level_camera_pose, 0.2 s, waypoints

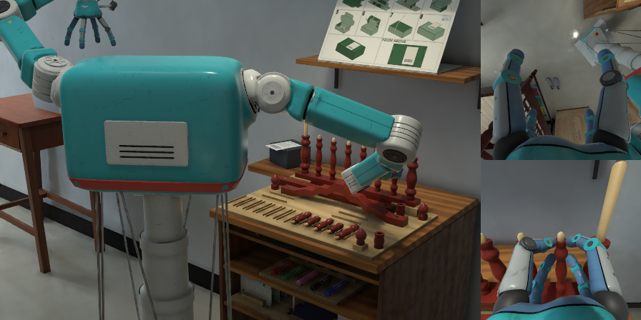R 460 581 1853, 66 -1 75, 53 71 -46, 25, tips 0 -19 122, 19 0 123, 0 20 122, -20 0 123. L -464 242 2003, 0 100 0, 99 0 -11, 126, tips 0 73 123, 73 0 123, 0 -73 123, -73 0 123. Base. Camera 746, 0 30 95, 100 1 0
R615645713566499575553571454025t500500500i500500500m500500500r500500500 L384560751500600500599500489126t500500500i500500500m500500500r500500500 B500500500

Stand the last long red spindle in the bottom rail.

R615645713566499575553571454029t500498500i502500500m500503500r497500500
